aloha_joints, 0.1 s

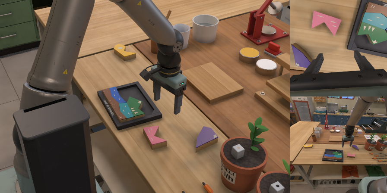R joints 58 27 -18 117 14 38 -8, 173 -427 87, 1 0 -100, 97 23 1, 80. Torso joints 541. Base. Camera -683 117 889, 70 -38 -61, -48 -88 0
[1.011, 0.477, -0.313, 2.040, 0.242, 0.661, -0.143, 0.73, 0.541, 0.000, 0.000, 0.000]

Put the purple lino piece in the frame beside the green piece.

[1.173, 0.511, -0.277, 1.976, 0.221, 0.687, -0.405, 0.73, 0.541, 0.000, 0.000, 0.000]
